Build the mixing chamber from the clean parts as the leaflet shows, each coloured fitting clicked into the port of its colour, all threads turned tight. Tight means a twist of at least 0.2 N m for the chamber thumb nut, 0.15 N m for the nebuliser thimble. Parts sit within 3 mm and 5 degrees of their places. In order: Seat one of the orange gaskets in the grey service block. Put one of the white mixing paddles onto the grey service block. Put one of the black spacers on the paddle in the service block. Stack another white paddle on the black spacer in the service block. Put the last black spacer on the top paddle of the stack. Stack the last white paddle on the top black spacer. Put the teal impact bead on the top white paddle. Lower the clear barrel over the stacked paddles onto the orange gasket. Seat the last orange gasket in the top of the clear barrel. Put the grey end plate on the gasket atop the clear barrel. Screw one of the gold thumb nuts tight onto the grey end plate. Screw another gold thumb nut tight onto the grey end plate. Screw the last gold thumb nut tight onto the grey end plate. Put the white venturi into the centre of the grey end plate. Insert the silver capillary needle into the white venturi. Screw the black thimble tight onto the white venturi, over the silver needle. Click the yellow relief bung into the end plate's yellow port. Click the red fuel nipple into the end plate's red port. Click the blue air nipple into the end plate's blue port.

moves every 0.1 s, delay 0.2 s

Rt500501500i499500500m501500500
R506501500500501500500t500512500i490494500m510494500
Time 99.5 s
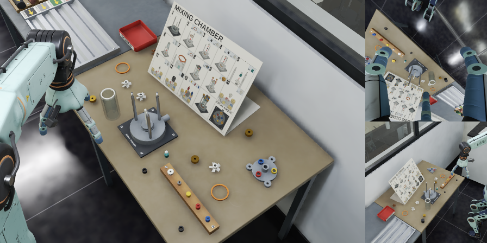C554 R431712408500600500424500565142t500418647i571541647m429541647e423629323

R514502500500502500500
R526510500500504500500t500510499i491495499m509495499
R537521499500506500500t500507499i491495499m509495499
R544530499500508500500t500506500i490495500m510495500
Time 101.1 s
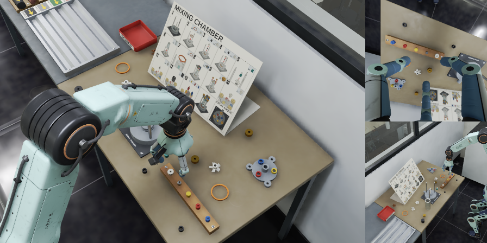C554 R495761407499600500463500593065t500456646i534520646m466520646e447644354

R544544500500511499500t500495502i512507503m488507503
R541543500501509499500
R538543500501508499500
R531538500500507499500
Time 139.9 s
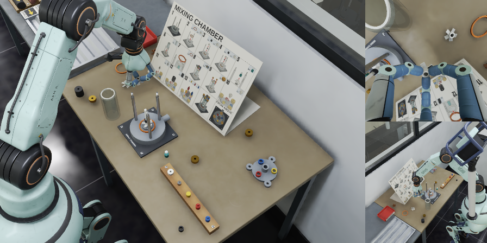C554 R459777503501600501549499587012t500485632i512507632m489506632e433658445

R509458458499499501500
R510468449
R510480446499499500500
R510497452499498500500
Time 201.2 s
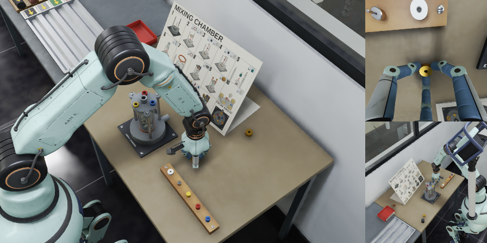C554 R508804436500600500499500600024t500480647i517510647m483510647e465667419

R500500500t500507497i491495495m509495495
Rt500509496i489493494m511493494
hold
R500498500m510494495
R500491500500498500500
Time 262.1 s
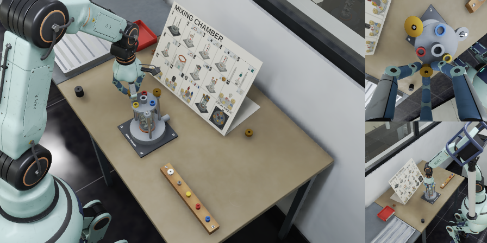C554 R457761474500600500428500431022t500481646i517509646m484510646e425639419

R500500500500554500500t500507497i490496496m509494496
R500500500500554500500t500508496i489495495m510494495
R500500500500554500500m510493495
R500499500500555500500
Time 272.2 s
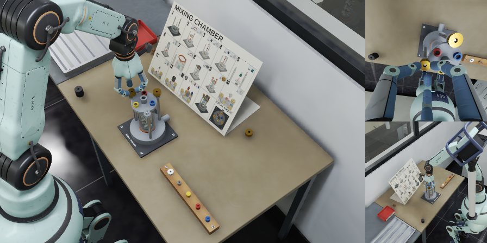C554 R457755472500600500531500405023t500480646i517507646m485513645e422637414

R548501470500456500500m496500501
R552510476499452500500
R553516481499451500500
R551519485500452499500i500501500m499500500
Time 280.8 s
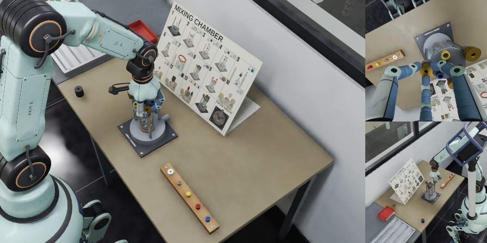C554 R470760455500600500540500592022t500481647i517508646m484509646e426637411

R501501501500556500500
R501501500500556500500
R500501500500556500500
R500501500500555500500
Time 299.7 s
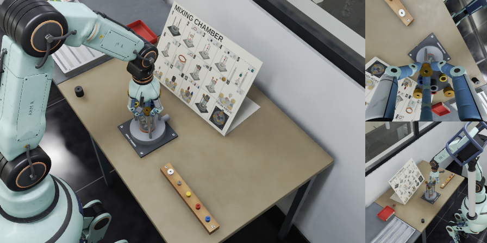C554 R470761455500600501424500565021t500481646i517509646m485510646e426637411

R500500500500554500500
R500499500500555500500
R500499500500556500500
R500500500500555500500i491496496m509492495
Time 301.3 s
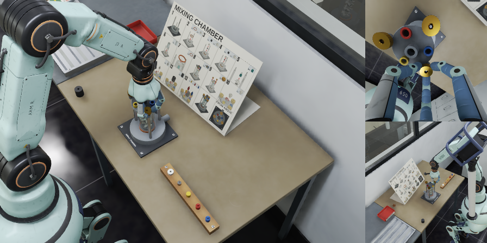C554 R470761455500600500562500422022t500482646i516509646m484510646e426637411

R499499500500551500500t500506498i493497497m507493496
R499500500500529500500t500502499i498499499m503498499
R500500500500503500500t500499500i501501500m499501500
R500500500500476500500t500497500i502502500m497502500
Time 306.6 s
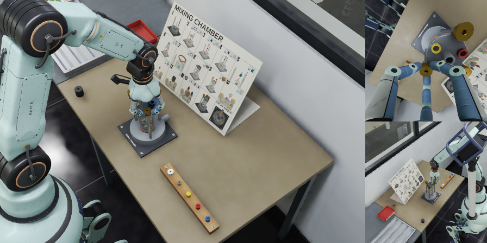C554 R470761455500600500580500561021t500481647i516508646m485511647e426637411

hold
R500500500
hold
R500499500500503500500t500511495i486494493m513487491
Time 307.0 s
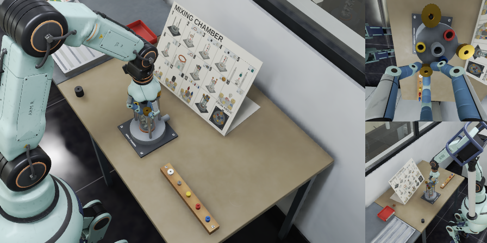C554 R470761455500600500599500515021t500482647i516509646m484510647e426637411

R500499500500518500500t500519491i478489487m521482485
R500500500500534500500t500523487i472486481m526479479
R499500500500541500500m526479479
R499499500500542500500t500523487
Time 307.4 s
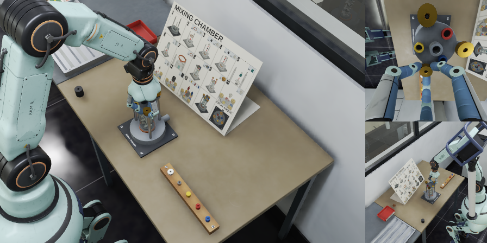C554 R470761455500600500600500504021t500482647i515509646m484510646e426637411

R500499500500542500500m525478479
R500499500500539500500i471489481m524476479
R500499500500525500500
R500499501500510500500i468493481m521473480
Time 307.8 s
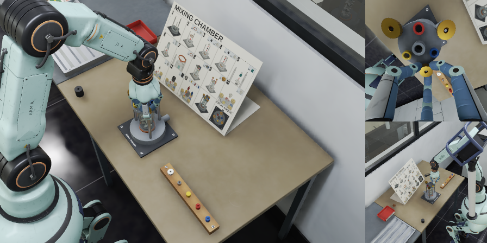C554 R470761455500600500584500445020t500482646i517506646m487513646e426637411

hold
Ri467496481m521473480
R500499501500499500500t500517491i474493485m520483485
R500499501500493500500t500506498i491498497m507493497
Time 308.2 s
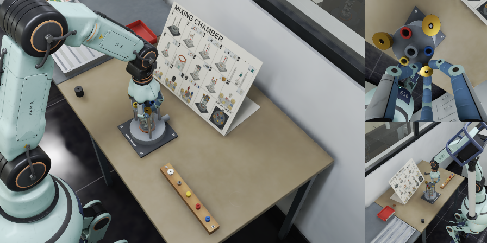C554 R470761455500600500569500428020t500483646i518504646m486511646e426637411

R501498500500487500500t500499500i501500500m500501500
R501493501500490500500t500497500i502501500m498502500
R500487501t500496499i504502499m497503499
R500483500
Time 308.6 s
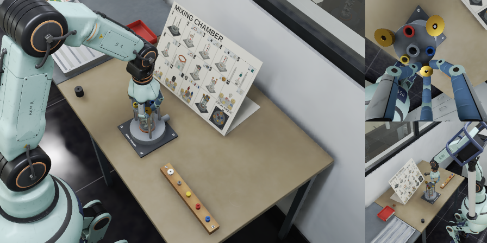C554 R470761455500600500576500436022t500481647i519505647m485511647e426637411

R500484499t500497500i503502500m498501500
R500490500i501504501m498500501
Rt500498501i499504501m497499501
R500500500i499504500
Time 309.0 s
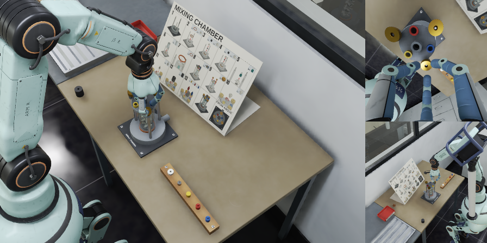C554 R470755455500600500578500438030t500478646i522507646m482513646e423635408

hold
hold
Ri500501500
Rt500497501i502502502m497502501
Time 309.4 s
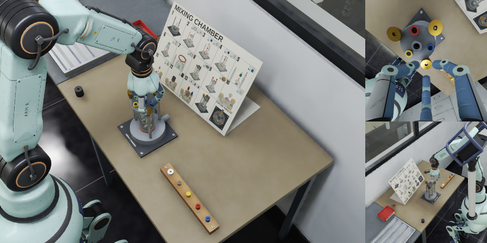C554 R470754455500600500578500438032t500476647i522511646m480512647e423635408

Rt500483504i514509504m485508504
Rt500463505i532519505m467518505
Rt500453500i542524500m458524500
Rt500461496i536521496m464521496
Rt500477495
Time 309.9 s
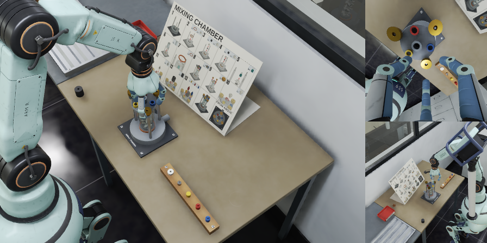C554 R470754455500600500578500438082t500450652i542524652m458524652e423635408

Rt500490497
hold
hold
R500497500t500504500i497498499m503498499
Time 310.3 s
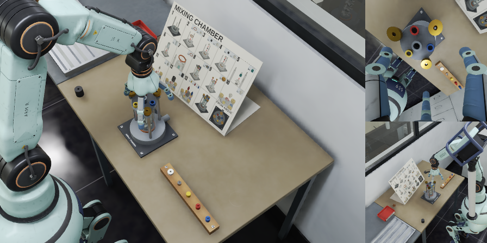C554 R470754455500600500578500438142t500419647i570540647m430540647e423635408

R501494499500499500500t500513500i490495500m510494500
R502493496i490495500
R503494493t500510499i490495499m509495499
R505496490500499500500t500506499i491495499m508495499
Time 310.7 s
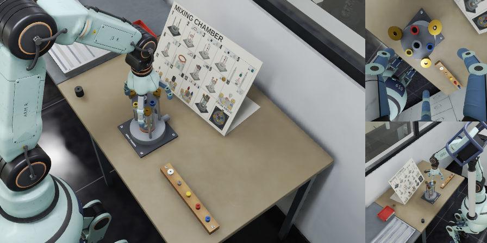C554 R471752455500600500579500439131t500427647i564537647m437537647e422635407

R507497487t500505500i491494500m509495500
R508500484500498500500t500505500i489493500m510494500
R509503482t500506500i489493500m510494500
R510506481499498500500t500508500i490494500m510494500
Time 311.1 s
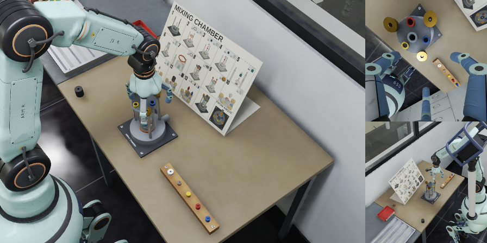C554 R473750450500600501580500440108t500435647i552530647m447531647e421634405

R510509481499498500500t500508500i489494498m510494500
R509511481500498500500t500509500i489494494m510494496
R509512482500497499500t500509500i490494491m510494492
R509513483t500509500i489494488m512493486
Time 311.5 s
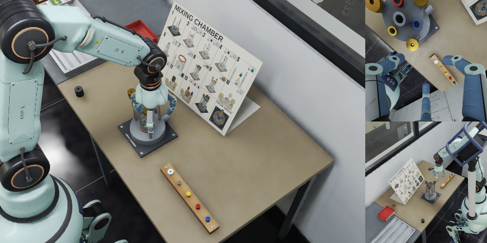C554 R477754441500600500582501442082t500445647i539522645m459523647e422634404

R508515484500498500500t500511495i490494492m510494490
R508516485500497500500t500512491i491495495m510495494
R508517486499497500500t500512488i493496498m508496498
R507518486499497500500t500512490
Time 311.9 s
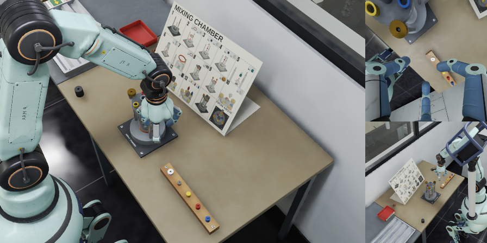C554 R481760434500600501584501445053t500458644i526515634m473515634e426635405

R506519488500498499500t500509495
R505520489500498499500t500507498
R505520490500497500500t500505500
R505521491500497500500t500498502m501499500
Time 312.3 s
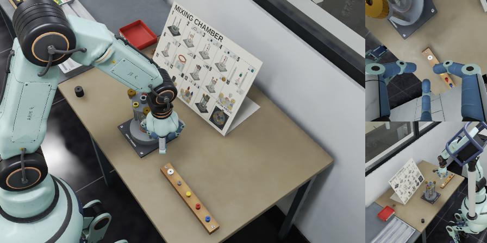C554 R484768428500600500586500449034t500472633i520512632m480512633e432638406

R504522492t500498500i494496497m506496497
R503522493500498499500t500503499i500500501m500499500
R503522494500497499500i501501501m499501501
R502522495500498500500
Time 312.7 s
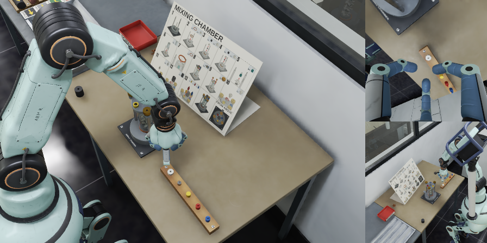C554 R486778424500600500588500452030t500472634i518510631m483510631e440642408

R502521497500498500500
R502518498
R501516498500499500500
R500514499500499500500
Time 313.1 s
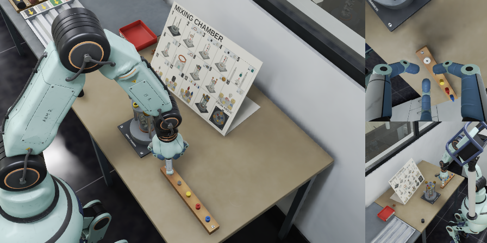C554 R487787422500600500589500455030t500477632i520512633m481512633e447647410

R500511499
R500508500500499500500
R500507500
R500505500
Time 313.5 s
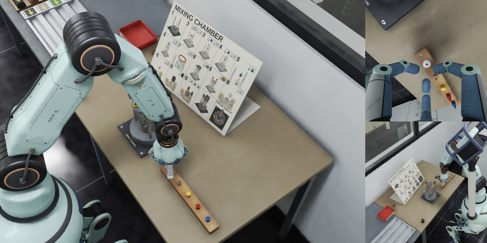C554 R487793422500600500590500456030t500477632i520512633m480512633e452651411

hold
hold
hold
R501508499
R502516499
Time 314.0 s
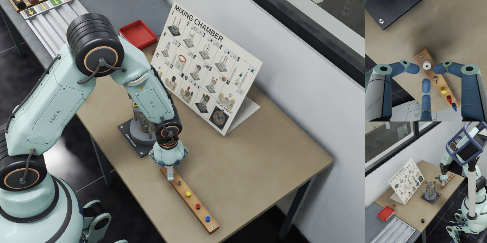C554 R487795422500600500590500457030t500477632i520512633m480512633e453652412

R502518499
R501516500500500499500t500504500i496497500m505497500
R500510500
Rt500504500i496497500
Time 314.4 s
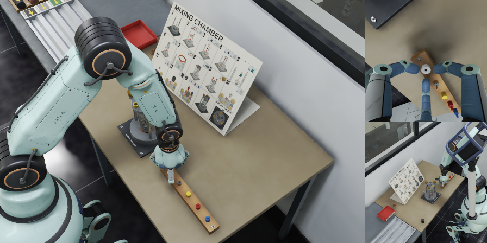C554 R488800422499600500590501457030t500477632i520512633m480512633e457656413

Rt500504500i495497500m505497499
R500500500i495498500m505497500
Rt500504500i495498500
Rt500500499i498499498m502499498
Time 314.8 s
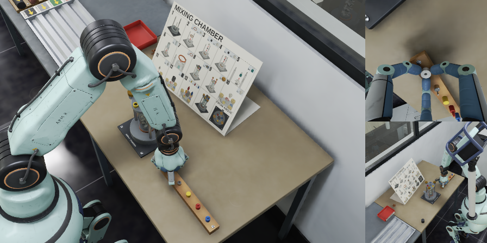C554 R488803422500600500590500457019t500482632i515509633m486509633e459658414

Rt500502498i496497496m504497496
hold
R500499500i496498497
R500495500
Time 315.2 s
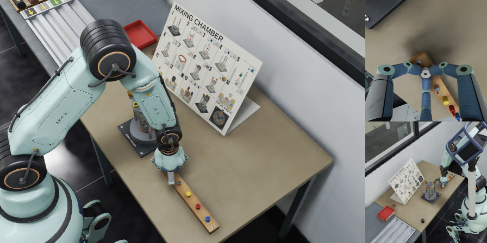C554 R488803422500600500590500457016t500483632i513507632m487507632e459658414

R500490500
R500485500i497498498
R500481500
R500472502
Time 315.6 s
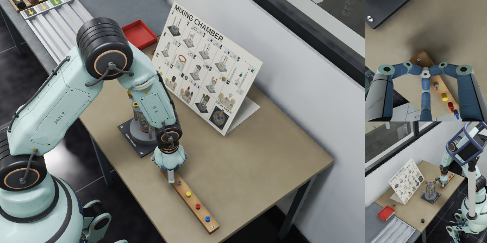C554 R488800422501600500590500457016t500483632i513507632m487507632e457656413

R498462504
R496451508
R493446513
R490446520
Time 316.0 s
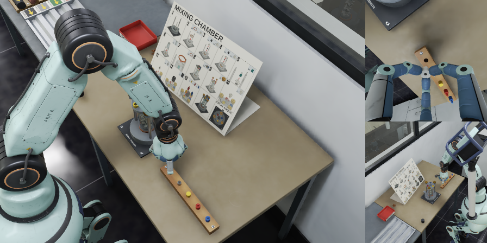C554 R487785423501600500590499457016t500482632i513507632m487507632e448648410

R488448527
R485455534
R482460541
R479469547
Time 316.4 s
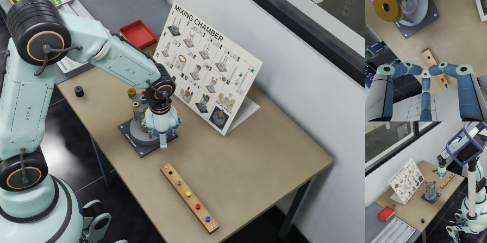C554 R483762432501600500590499457016t500482632i513507632m487507632e430637406

R477479551
R476490553
R478501549
R483511537
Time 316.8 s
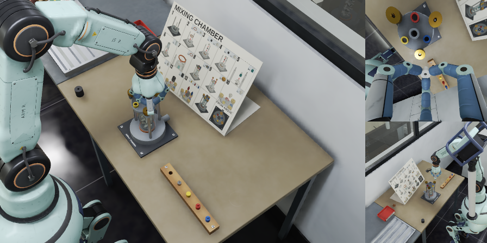C554 R473749453501600500590499457016t500482632i513507632m487507632e421634406

R490516522
R495512510
hold
hold
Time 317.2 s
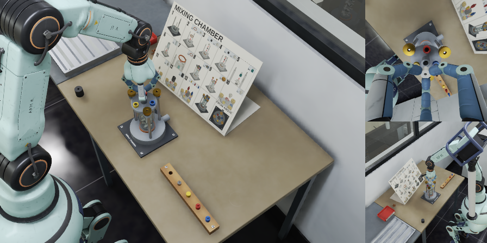C554 R467754466501600499590499457016t500482632i513507632m487507632e424636413

R500500500
R500501501t500503498i498498499
R501505501
R502510500500500501500
R502510500
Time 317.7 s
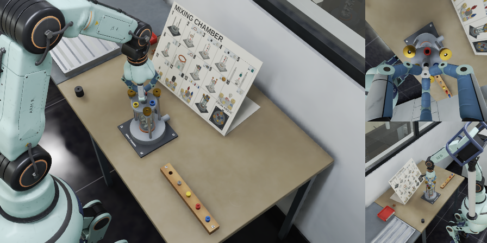C554 R467754467501600500590499457016t500483632i513507632m487507632e424637413

R501509500
R500508500
R500507500
R500504500
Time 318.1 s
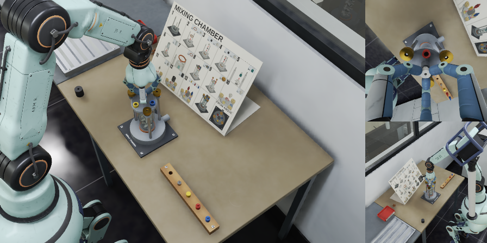C554 R467758467500600500590500457016t500483632i514507632m487507632e426638415

hold
hold
Rt500502499m502498499
Rt500501500i499500500m501499500
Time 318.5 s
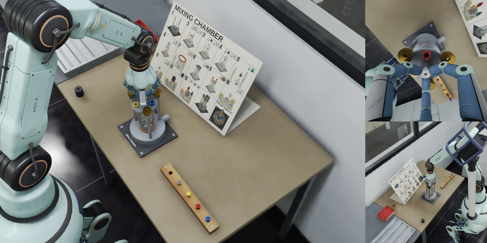C554 R467760467500600500590500457016t500483632i514507632m487507632e427639416

Rt500499500i501501500m499501500
Rt500497500i503502500m497502500
Rt500495500i504502500m496502500
Rm497502500
